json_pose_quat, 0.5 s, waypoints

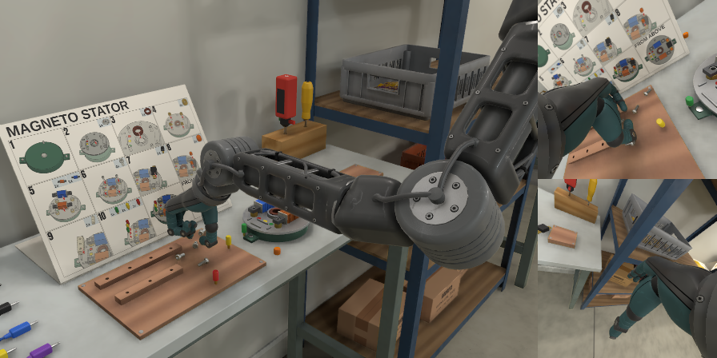R 384 -29 169, 0 0 -100, 100 1 0, 96, tips 15 -12 123, 21 106 124, 4 106 125, -13 107 122. L 323 686 30, 0 0 -100, -79 -61 0, 9, tips 17 -29 107, 18 -64 107, 6 -43 74, -10 -40 65. Base. Camera -501 780 529, 88 -25 -41, -27 -96 1
{"right": {"position": [0.384, -0.029, 0.169], "rotation": [0.001, -0.704, -0.710, 0.001], "gripper": 0.096, "thumb": [0.015, -0.012, 0.123], "index": [0.021, 0.106, 0.124], "middle": [0.004, 0.106, 0.125], "ring": [-0.013, 0.107, 0.122]}, "left": {"position": [0.323, 0.686, 0.030], "rotation": [0.001, 0.897, -0.442, 0.002], "gripper": 0.009, "thumb": [0.017, -0.029, 0.107], "index": [0.018, -0.064, 0.107], "middle": [0.006, -0.043, 0.074], "ring": [-0.010, -0.040, 0.065]}, "base": [0.000, 0.000, 0.000]}

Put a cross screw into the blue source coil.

{"left": {"position": [0.336, 0.689, 0.020], "rotation": [0.001, 0.924, -0.383, 0.002], "thumb": [0.017, -0.029, 0.106], "ring": [-0.010, -0.040, 0.066]}}
